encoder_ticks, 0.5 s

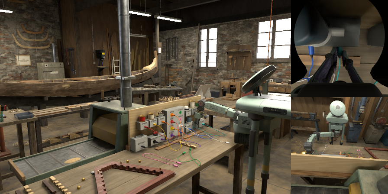R joints 69 97 -78 80 92 -90 12, 792 -279 58, 24 0 -97, 1 -100 0, 13. Torso joints 579. Base. Camera -389 1554 698, 71 -69 -16, -70 -72 -2
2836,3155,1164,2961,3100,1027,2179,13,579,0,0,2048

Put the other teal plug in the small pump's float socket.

2837,3157,1165,2960,3101,1024,2180,28,579,0,0,2048
